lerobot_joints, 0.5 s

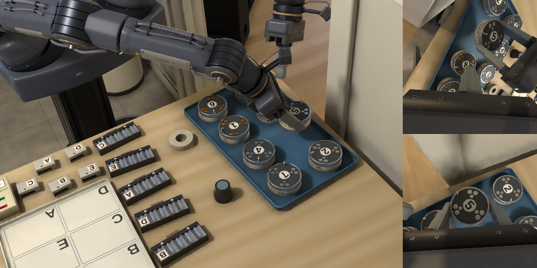R joints -20 85 22 29 -20 47 -38, 688 198 876, 27 54 -80, 90 -45 0, 69. L joints 20 41 11 80 3 45 7, 600 243 910, 27 -43 -86, 33 -80 50, 0. Torso joints 497. Camera 1355 -428 1749, -61 36 -71, 59 80 -11
{"right_j1.pos": -19.7, "right_j2.pos": 85.2, "right_j3.pos": 22.5, "right_j4.pos": 29.0, "right_j5.pos": -19.7, "right_j6.pos": 47.3, "right_j7.pos": -37.9, "right_grip.pos": 63, "left_j1.pos": 19.6, "left_j2.pos": 40.8, "left_j3.pos": 11.0, "left_j4.pos": 80.1, "left_j5.pos": 2.9, "left_j6.pos": 45.2, "left_j7.pos": 6.9, "left_grip.pos": 0, "t1.pos": 497.3}

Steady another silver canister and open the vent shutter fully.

{"right_j1.pos": -11.6, "right_j2.pos": 72.4, "right_j3.pos": 27.0, "right_j4.pos": 57.7, "right_j5.pos": -21.9, "right_j6.pos": 38.5, "right_j7.pos": -42.9, "right_grip.pos": 55, "left_j1.pos": 28.6, "left_j2.pos": 46.1, "left_j3.pos": 22.5, "left_j4.pos": 71.3, "left_j5.pos": 7.8, "left_j6.pos": 58.0, "left_j7.pos": -14.4, "left_grip.pos": 0, "t1.pos": 497.8}
